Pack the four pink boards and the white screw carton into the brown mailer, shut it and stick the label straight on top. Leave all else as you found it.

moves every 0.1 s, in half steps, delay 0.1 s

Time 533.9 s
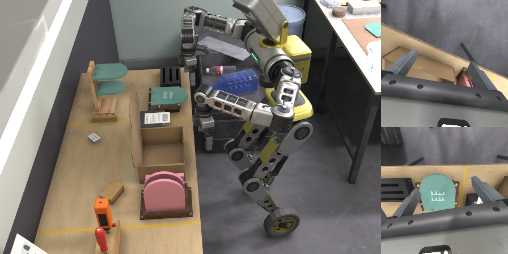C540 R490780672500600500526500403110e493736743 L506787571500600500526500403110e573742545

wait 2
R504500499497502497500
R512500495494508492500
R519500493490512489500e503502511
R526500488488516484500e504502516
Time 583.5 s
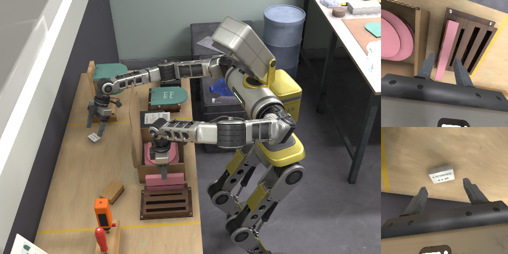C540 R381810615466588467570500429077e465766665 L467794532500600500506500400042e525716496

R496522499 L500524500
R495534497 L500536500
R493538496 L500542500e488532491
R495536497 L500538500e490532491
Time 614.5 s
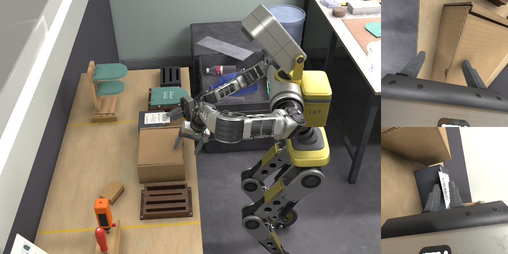C540 R464803627412510453489401499000e562803704 L485803572459591498409459495080e525723510

hold
R500500500 L500498500
R498490499 L496482499
R498476501e491494502 L488464497501500498460
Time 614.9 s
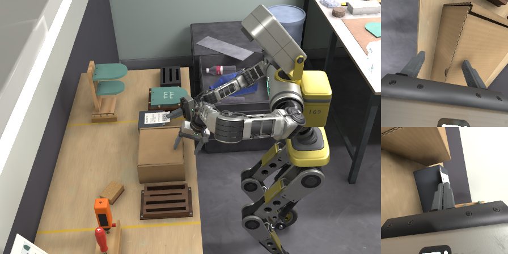C540 R464802627413510453489401499000e562803705 L485801572459591498409459495080e525722510

R494454500499500496500e478478511 L465454484500500494460
R494440500501500490500e461456521 L437454473499500487460
R492428500502500484500e447436527 L418458466500500484460
R492428500502500478500e442428524 L413464462502500484466
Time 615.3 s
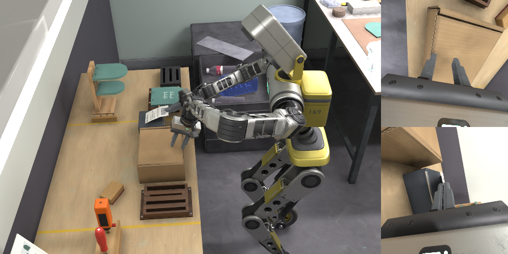C540 R462790627413516453482402499000e554795708 L473792567467594498406467495005e527721508

R494442500501500482500e454440517 L413466462502500484500
R498464499501500488500 L418466466500500485500
R498484499 L435474472499500489500
L456482480500500494500
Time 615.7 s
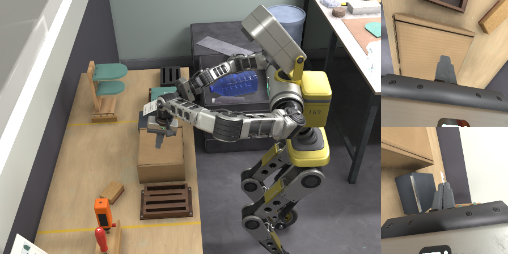C540 R462781627415525453473404498000e548786710 L456785560478598499403478494000e522723513

L478492490
L492496498500500500500
hold
hold
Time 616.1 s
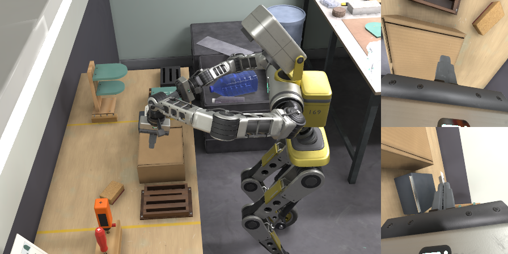C540 R462781627415525453473404498000e548786710 L453784558479598499402479494000e521724515

R505498483499500498500
R508498461499500496500
R514498433501500496500
R519498412502500494500e454518434
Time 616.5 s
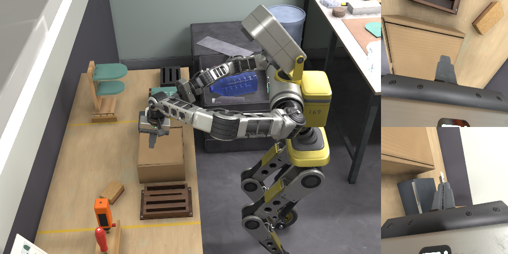C540 R463781619416527453471404498000e543789704 L453784558479598499402479494000e521724515

R523496400500500492500e448514422
R523494399500500492500e450512414 L499504502
R523496399500500492500e456512410 L499512518
R521500400500500494500e462508409 L498522539
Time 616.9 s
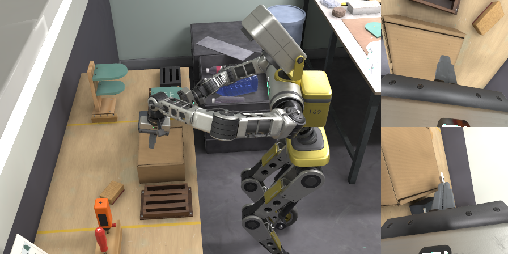C540 R468780597418532453465406498000e533791686 L453785560479598499402479494000e521724515

R518518403501500496500e476512413 L495536565
R514536410501498496500e490518421 L495546579
R508548432e505524443 L497548565
R504554453e519534460 L498542537
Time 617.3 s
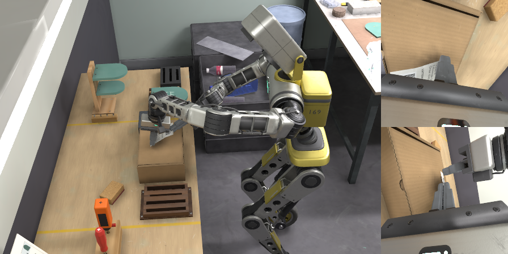C540 R471786579419534453462407498000e530795670 L452794574479598499402479494000e515727526

R502546476e530540473 L498534514
R502534492 L499524504
R500518500 L500514500
R498508501500500500514
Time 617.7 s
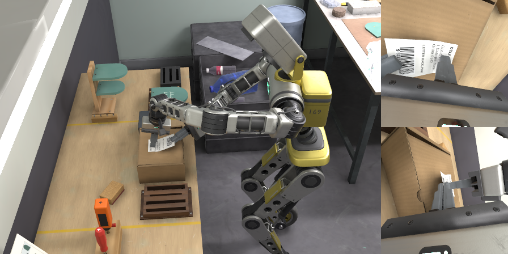C540 R472793576419534453463407498000e535801666 L452798576478598499403478494000e514729527

hold
hold
hold
hold
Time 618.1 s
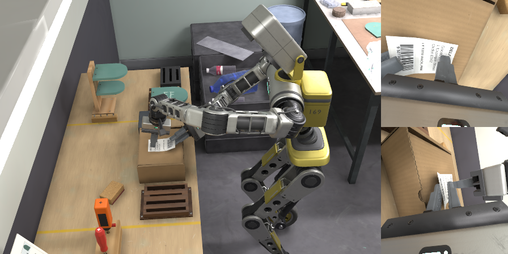C540 R472794576419534452463407498014e535801666 L452798576479598499403479494000e514729527

hold
hold
hold
R512498503
R525496509
